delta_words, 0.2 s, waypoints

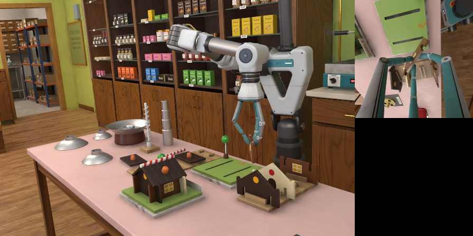R 224 366 1187, -3 100 -4, 100 3 -9, 19, tips 0 -7 198, 18 10 199, -17 9 199. Base. Camera 502, -2 22 98, 100 8 0

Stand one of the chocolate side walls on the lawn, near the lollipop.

R left 33 down 10 away 36 tipnear 1 cw 17 close 15t500506498i500495499m501494499 B500500500
